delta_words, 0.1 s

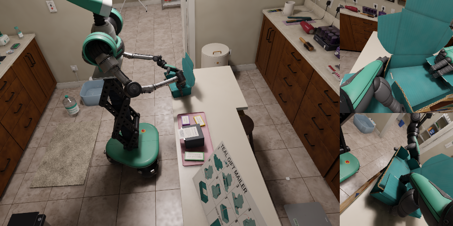R -11 1096 1392, 15 99 1, -20 2 98, 51, tips 14 12 125, 24 79 125, 6 77 124, -10 43 57, -22 41 51. L -54 1103 1569, 16 65 -74, -97 -2 -23, 96, tips 14 32 110, 20 -129 108, 4 -126 112, -11 -122 111, -27 -116 93. Base. Camera 2007, -6 68 73, 100 8 0

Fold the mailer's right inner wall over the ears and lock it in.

R right 1 up 6 near 2 tipaway 0 open 21t501487499i500513500m500514500r500498505l500498503 L left 1 down 6 near 3 tipnear 1 tipleft 1t501498501i501503502m500501500r498502501l499500499 B500500500
